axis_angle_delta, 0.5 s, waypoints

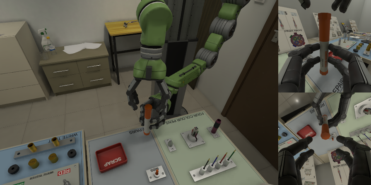R 550 -317 209, 27 -8 -96, 27 96 -1, 56, tips 18 -36 147, 18 36 147, -18 36 147, -18 -36 146. L 530 -308 100, 81 -59 0, -59 -81 0, 15, tips 18 14 146, 18 -17 146, -18 -16 146, -18 14 146. Base. Camera 903 -391 564, -76 10 -65, 14 99 0

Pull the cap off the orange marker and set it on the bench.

right position: 0.1 0.3 -2.1; rotation: 0.47 0.52 0.71 0.2; gripper: 3.2; thumb: 0.0 1.4 0.0; index: 0.0 -1.3 0.0; middle: 0.0 -1.3 0.0; ring: 0.0 1.3 0.0
left position: 0.0 0.0 0.0; rotation: -0.57 0.73 0.36 0.1; gripper: 0.1; thumb: 0.0 -3.0 -1.7; index: 0.0 4.3 -2.8; middle: 0.0 4.2 -2.7; ring: 0.0 -3.9 -2.6
base: 0.0 0.0 0.0
